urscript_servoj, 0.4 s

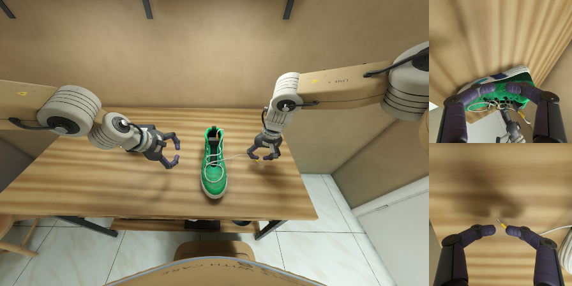R joints 107 13 -124 83 -62 17 74, 448 -190 34, 0 -1 -100, 8 100 -1, 15, tips 0 -16 130, 0 16 131. L joints 111 38 -119 122 -38 -15 -18, 428 130 102, 38 -43 -82, 91 -1 42, 15, tips 0 16 130, 0 -16 131. Torso joints 450. Base. Head 0 48. Camera 105 1 518, 67 0 -75, 0 -100 0
servoj([1.8594, 0.2351, -2.1613, 1.4457, -1.0749, 0.3029, 1.2915]) # right
rq_move(224) # right
set_thumb([0.000, -0.016, 0.130]) # right
set_index([0.000, 0.016, 0.131]) # right
servoj([1.9363, 0.6671, -2.0727, 2.1298, -0.6645, -0.2556, -0.3213]) # left
rq_move(224) # left
set_thumb([0.000, 0.016, 0.130]) # left
set_index([0.000, -0.016, 0.131]) # left
set_torso([0.450])
set_base([0.000, 0.000, 0.0000])
set_head([-0.0015, 0.8370])

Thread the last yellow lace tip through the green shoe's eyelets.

servoj([1.8796, 0.1993, -2.2048, 1.4093, -1.0404, 0.3486, 0.5325]) # right
rq_move(223) # right
set_index([0.000, 0.017, 0.130]) # right
servoj([1.9255, 0.6674, -2.0767, 2.1256, -0.6575, -0.2615, -0.3304]) # left
rq_move(225) # left
set_index([0.000, -0.016, 0.130]) # left
set_torso([0.454])
set_base([0.000, 0.000, -0.0001])
set_head([-0.0021, 0.8348])
